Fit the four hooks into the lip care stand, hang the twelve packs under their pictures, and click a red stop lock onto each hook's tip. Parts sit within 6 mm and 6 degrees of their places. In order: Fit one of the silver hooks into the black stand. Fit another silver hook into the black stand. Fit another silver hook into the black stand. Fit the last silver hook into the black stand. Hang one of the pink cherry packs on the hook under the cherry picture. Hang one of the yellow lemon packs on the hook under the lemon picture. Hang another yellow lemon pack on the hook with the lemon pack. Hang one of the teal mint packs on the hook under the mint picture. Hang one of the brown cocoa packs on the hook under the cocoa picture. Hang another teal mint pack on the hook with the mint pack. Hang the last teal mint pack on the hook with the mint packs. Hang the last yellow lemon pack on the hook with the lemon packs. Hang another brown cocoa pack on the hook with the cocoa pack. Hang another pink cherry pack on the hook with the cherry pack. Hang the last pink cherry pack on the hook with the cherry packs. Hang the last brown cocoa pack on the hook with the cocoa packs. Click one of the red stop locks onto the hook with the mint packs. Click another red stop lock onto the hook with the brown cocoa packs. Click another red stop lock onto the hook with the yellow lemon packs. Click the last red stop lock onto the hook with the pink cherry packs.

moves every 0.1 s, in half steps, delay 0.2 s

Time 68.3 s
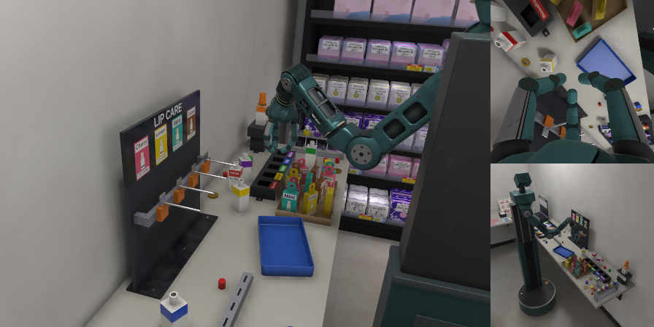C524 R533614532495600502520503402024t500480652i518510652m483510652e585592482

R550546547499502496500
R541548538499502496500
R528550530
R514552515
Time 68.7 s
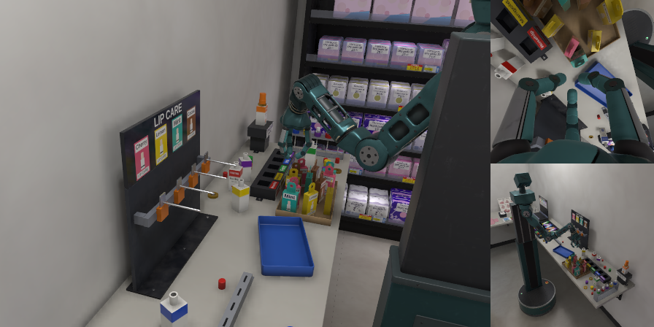C524 R546624544499600500518500402024t500480652i518510652m483510652e592595485

R505550506
R500540500
R500526500
R501512498
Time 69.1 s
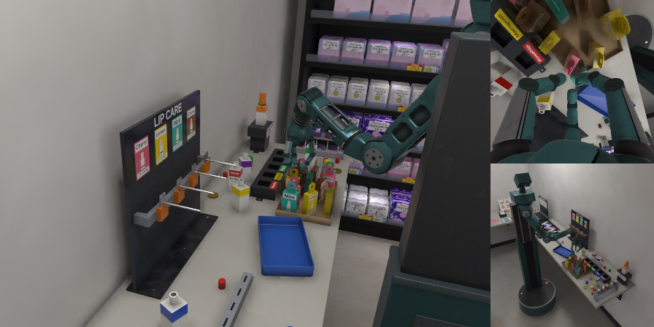C524 R550636548500600500518500402024t500480652i518510652m483510652e596597484

R501504498
hold
hold
hold
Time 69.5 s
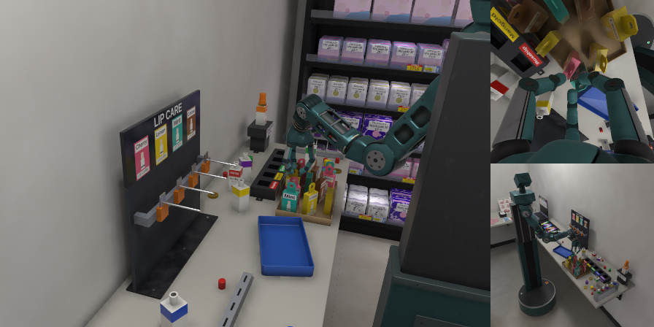C524 R550638548500600500518500402024t500480652i518510652m483510652e597597484

hold
R500516500
R498530499
R499534497
R501528498
R500520500
